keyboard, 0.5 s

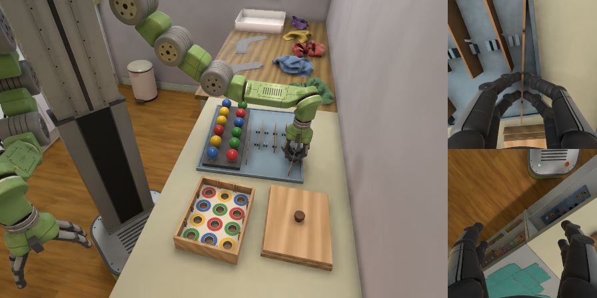R -402 636 314, 0 100 0, 77 0 64, 126, tips 18 -74 147, 18 74 147, -18 74 147, -18 -74 147. L 273 742 775, 0 100 0, 93 0 -36, 0, tips 18 8 147, 18 -8 148, -18 -8 148, -18 8 148. Base. Camera 784, 0 67 74, 100 0 0

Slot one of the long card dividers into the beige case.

L> r8 x1 thumb 0 -32 -23 index 0 44 -35 middle 0 43 -36 ring 0 -44 -35
